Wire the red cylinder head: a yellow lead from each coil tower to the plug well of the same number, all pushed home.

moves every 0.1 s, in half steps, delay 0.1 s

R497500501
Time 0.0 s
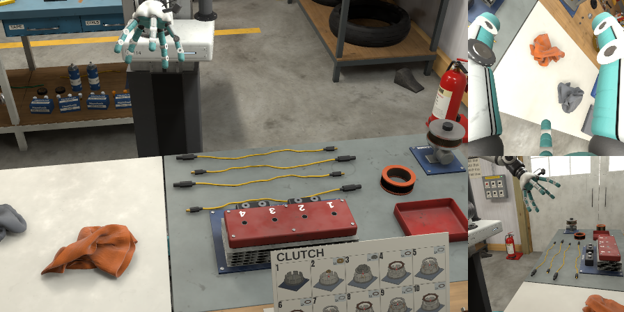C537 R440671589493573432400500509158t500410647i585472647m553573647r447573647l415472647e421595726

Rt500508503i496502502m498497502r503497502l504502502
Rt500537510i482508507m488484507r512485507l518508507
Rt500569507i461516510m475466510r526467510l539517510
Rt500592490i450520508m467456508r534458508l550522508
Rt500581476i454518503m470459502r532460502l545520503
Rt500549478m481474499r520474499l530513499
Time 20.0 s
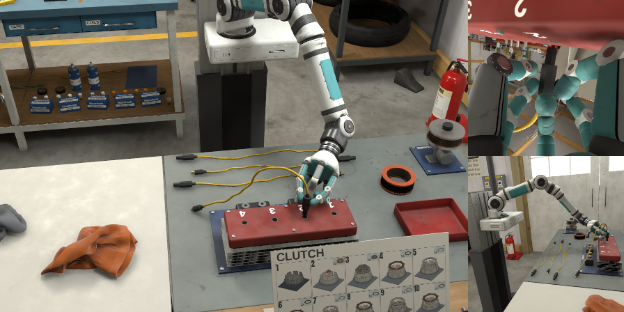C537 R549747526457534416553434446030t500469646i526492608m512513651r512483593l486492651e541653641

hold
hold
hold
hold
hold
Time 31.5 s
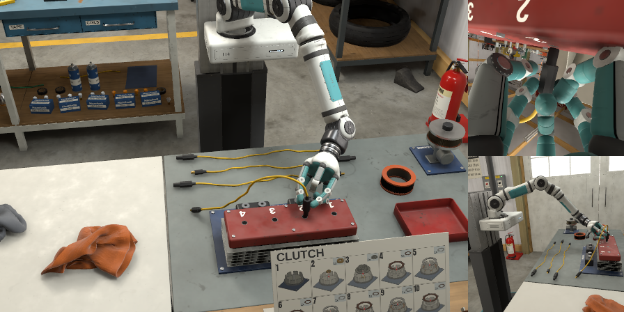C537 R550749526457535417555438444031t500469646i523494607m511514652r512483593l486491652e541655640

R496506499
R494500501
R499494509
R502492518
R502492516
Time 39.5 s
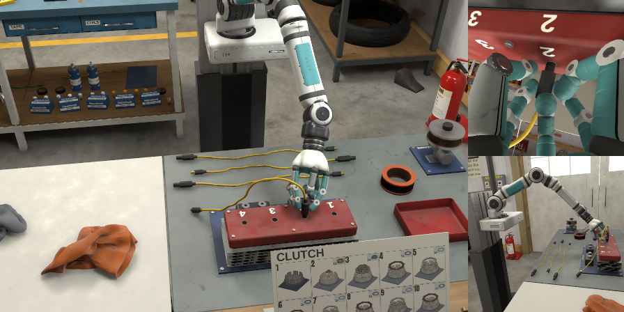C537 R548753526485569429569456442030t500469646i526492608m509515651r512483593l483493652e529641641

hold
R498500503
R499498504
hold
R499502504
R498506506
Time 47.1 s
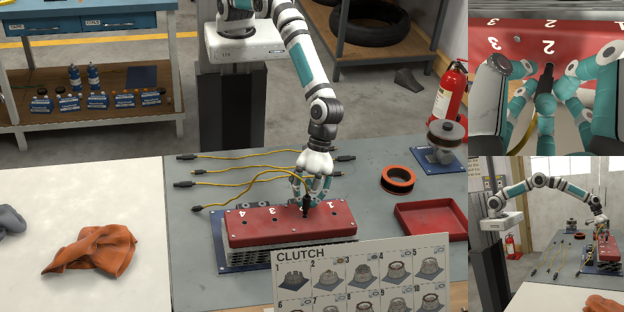C537 R549749526484592464569484429029t500469646i526492608m510512650r512483593l484492651e527649636

hold
hold
R496498502484500502500
R498498503472500503500
R500498507472500503500
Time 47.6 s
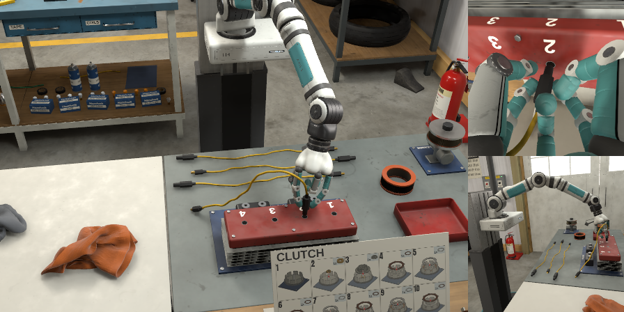C537 R549750526483590460569482430029t500469646i526492608m510512650r512483593l484492651e527648637

R500500507479500503500
hold
R498498503
hold
hold
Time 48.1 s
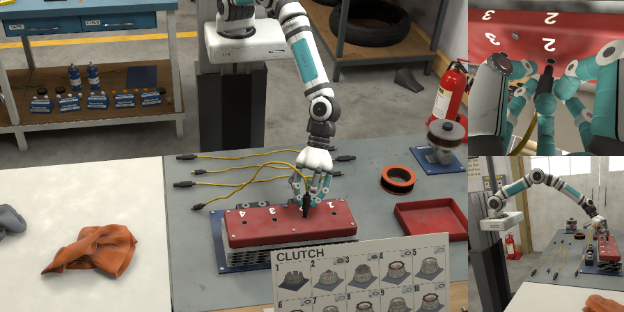C537 R549750526482583447569472434029t500469646i526492608m510512650r512483593l484492651e528643640

hold
hold
hold
hold
R497496501513500499500
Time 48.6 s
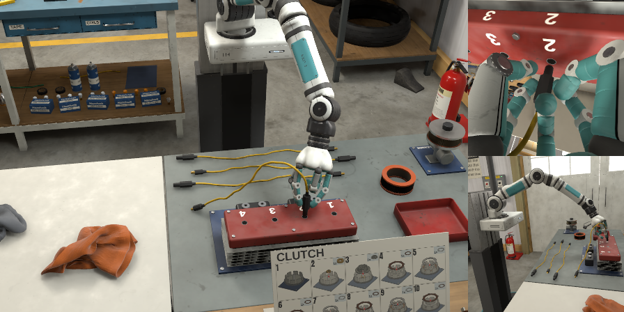C537 R549750526482583447569472433029t500469646i526492608m510512650r512483593l484492651e528643640

R496494499525500495500
R497496498525500495500
R499496497521500497500
hold
hold
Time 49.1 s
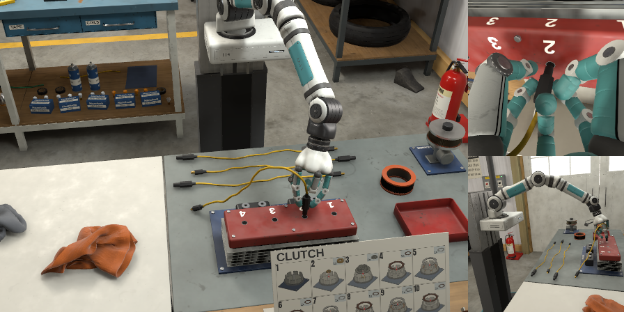C537 R549749526484591462569483429029t500469646i526492608m510512650r512483593l484492651e527648637

R496496502501500498500
hold
hold
hold
hold
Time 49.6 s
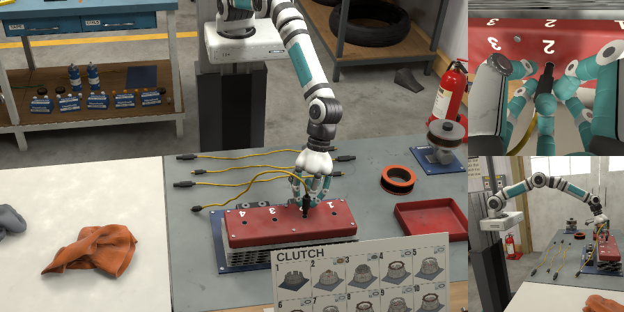C537 R549749526485592464569484429029t500469646i526492608m510512650r512483593l484492651e527649636

R498498503
hold
R499498502496500502500
R497498501487500501500
R498498503480500501500
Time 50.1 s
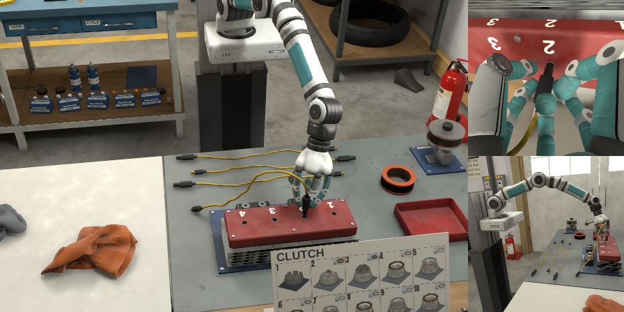C537 R549750526484591463569483429029t500469646i526492608m510512650r512483593l484492651e527649636

R497498505476500503500
R498500506479500503500
R500502507484500502500
R501500506487500501500
R499498504
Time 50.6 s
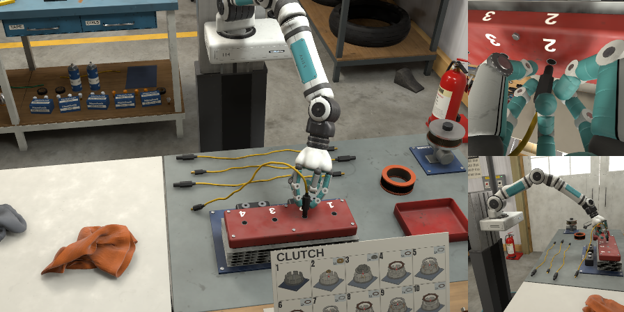C537 R549750526482583447569472433029t500469646i526492608m510512650r512483593l484492651e528643640

hold
hold
R496498502
hold
R496498502502500501500
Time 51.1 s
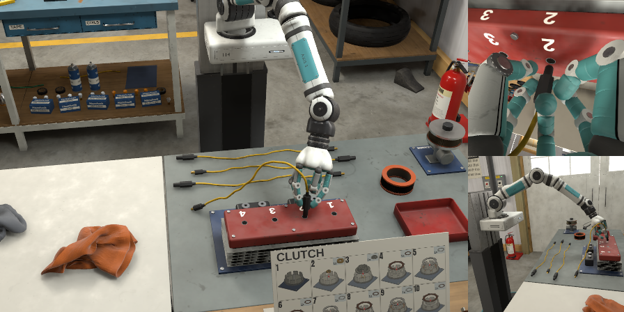C537 R549750526482581444569470434029t500469646i526492608m510512650r512483593l484492651e528642640

R496496502510500499500
R496494502518500498500
R496494499523500498500
R497496498523500498500
R499496497518500498500
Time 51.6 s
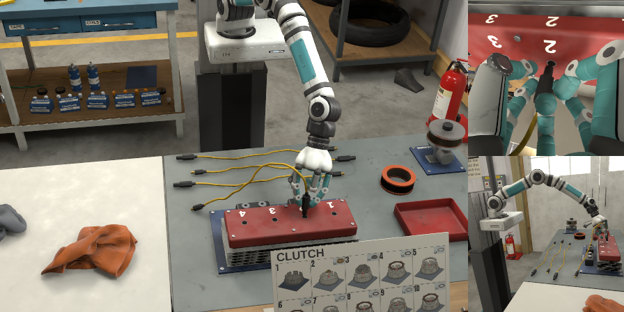C537 R549750527482587454569478431029t500469646i526492608m510512650r512483593l484492651e528645639

R498496499514500497500
hold
hold
hold
hold
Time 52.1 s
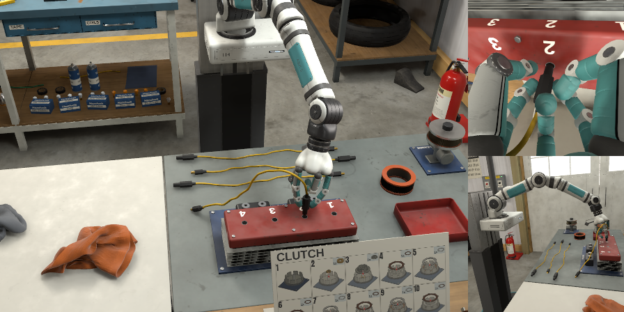C537 R549750526484592464569484429029t500469646i526492608m510512650r512483593l484492651e527649636

hold
hold
R497498501490500501500
R497498501479500503500
R498498506476500503500
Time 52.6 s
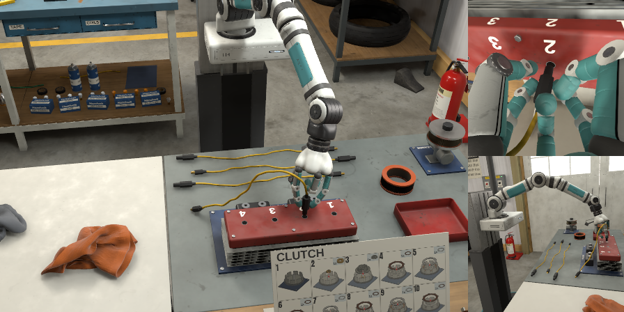C537 R549750526484591461569482430029t500469646i526492608m510512650r512483593l484492651e527648637

R500500507477500502500
R500500507482500502500
R500500507487500501500
R499500504493500500500
R496498502
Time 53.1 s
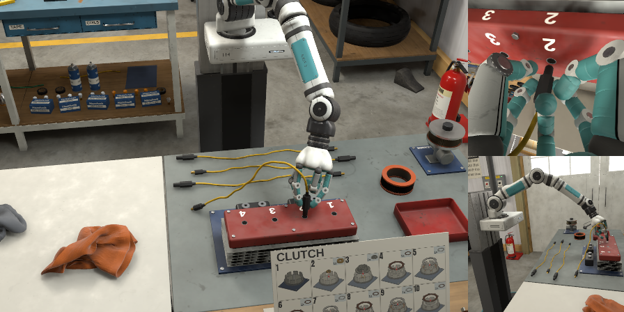C537 R549750526482582445569471434029t500469646i526492608m510512650r512483593l484492651e528642640

hold
hold
R496496502510500499500
R496494502518500498500
R497494501523500498500
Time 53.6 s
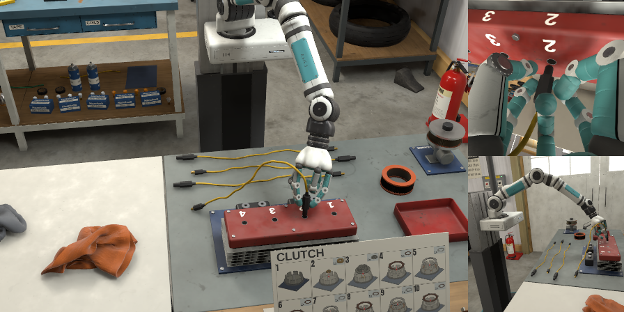C537 R549750527482583447569472433029t500469646i526492608m510512650r512483593l484492651e528642640

R498496499523500498500
R499496497518500498500
R497496498514500497500
hold
R497498501503500499500
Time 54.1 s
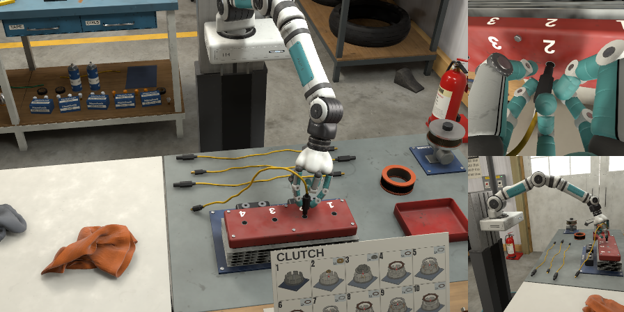C537 R549749526483591461569483430029t500469646i526492608m510512650r512483593l484492651e527648637

hold
hold
hold
hold
hold
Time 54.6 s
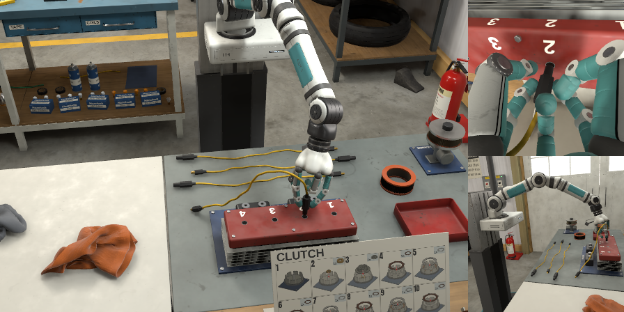C537 R549749526484592464569484429029t500469646i526492608m510512650r512483593l484492651e527649636

R496498502490500501500
R496498502482500502500
R499498504479500503500
R501498506479500503500
R500500507483500501500
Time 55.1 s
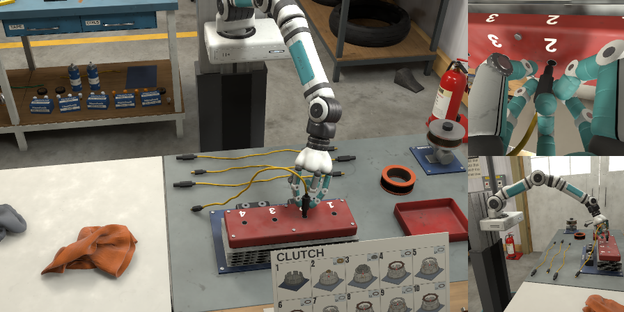C537 R549749526483587454569477431029t500469646i526492608m510512650r512483593l484492651e527645638

R498500506487500501500
hold
hold
hold
hold
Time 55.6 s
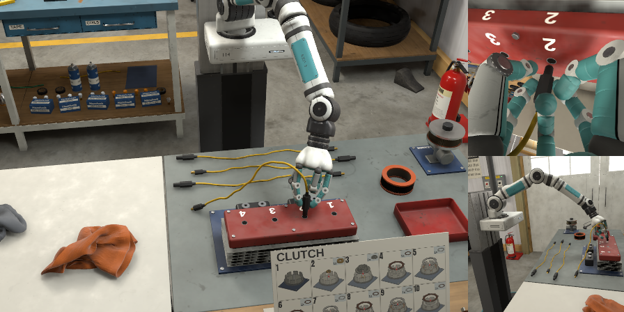C537 R549750526482582446569472434029t500469646i526492608m510513650r512483593l484492651e528643640

hold
R498496503508500498500
R498496503517500497500
R497496501521500497500
R498496499521498497500
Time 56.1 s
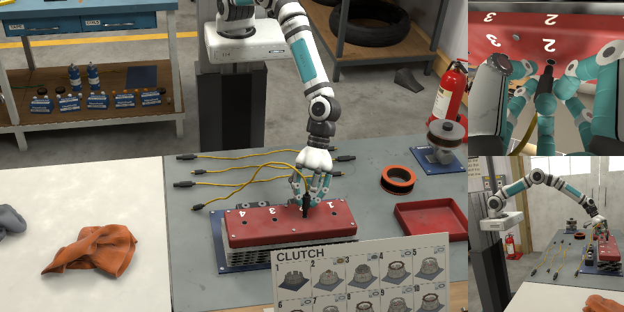C537 R549749527483586451569475432029t500469646i526492608m510513650r512483593l484492651e528644639

R498494499517498497500
R498496499513500499500
hold
hold
R496496502
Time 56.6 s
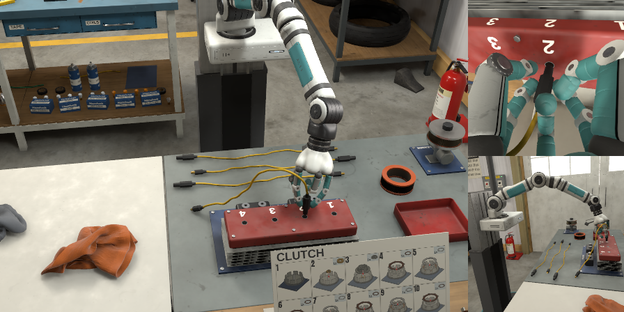C537 R549750526484592463569484429029t500469646i526492608m510513650r512483593l484492651e527649636

hold
hold
hold
R497498501491500499500
R497498501483500501500
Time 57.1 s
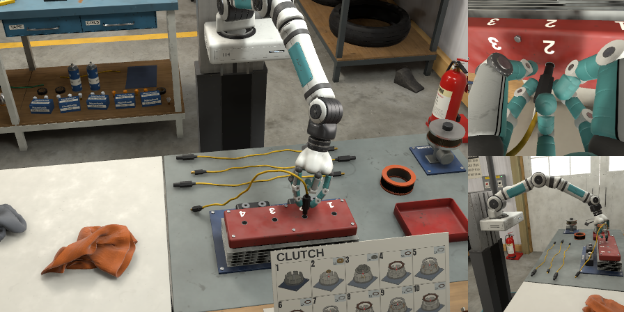C537 R549749526484592463569484429029t500469646i526492608m510513650r512483593l484492651e527649636

R497498505479500503500
R498500506479500503500
R500500507482500502500
R501500506487500501500
hold
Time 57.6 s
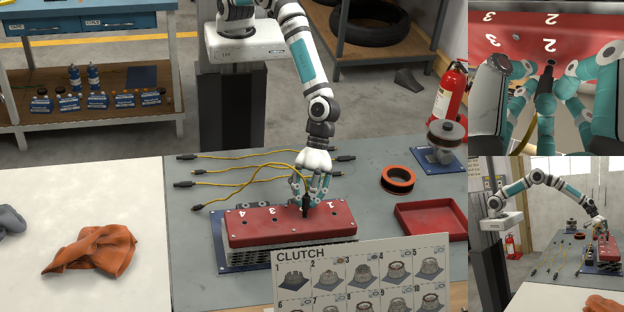C537 R549750526483584448569473433029t500469646i526492608m510513650r512483593l484492651e528643640

R496498502
hold
hold
hold
hold
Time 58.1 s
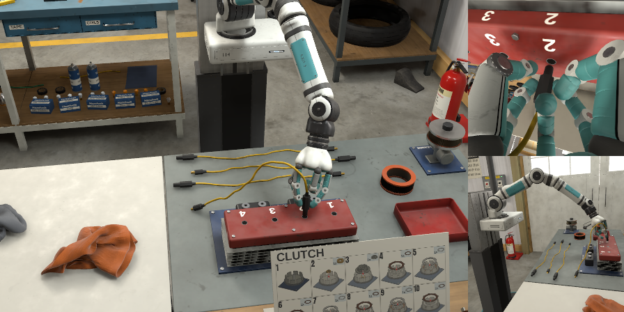C537 R549750526483582446569471434029t500469646i526492608m510513650r512483593l484492651e528642640

R498496503508500498500
R498494503517500499500
R497494501521500497500
R498496499521500497500
R498496496516500498500
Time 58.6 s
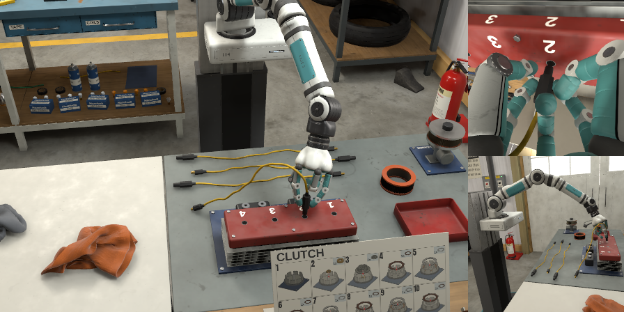C537 R549749527483588455569478431029t500469646i526492608m510513650r512483593l484492651e527645639

R497498498513500499500
R497496501
hold
hold
hold
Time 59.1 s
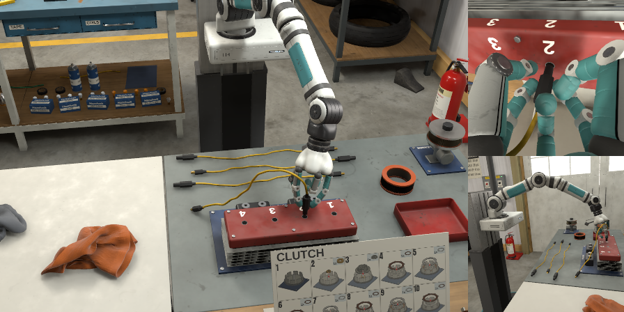C537 R549749526484592464569484429029t500469646i526492608m510513650r512483593l484492651e527649636

hold
hold
R497498501490500501500
R497500501482500502500
R498500503477500502500
